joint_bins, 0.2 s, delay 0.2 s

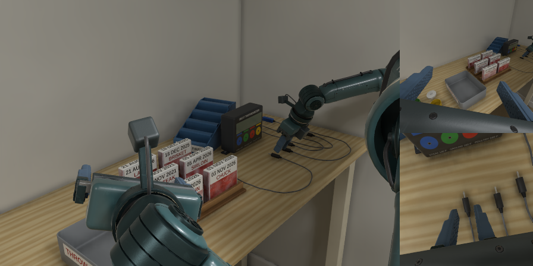R joints 48 66 -68 105 47 -60 -125, 494 -355 45, 45 -7 -89, -16 -99 0, 27. L joints -11 49 60 104 116 -86 120, 365 467 358, 73 -65 -22, -68 -67 -28, 110. Torso joints 478. Base. Camera 35 808 620, 51 -77 -39, -84 -54 -3

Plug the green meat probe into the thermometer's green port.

126 123 127 119 126 133 125 38 128 128 128 128 128 128 128 255 128 128 128 128
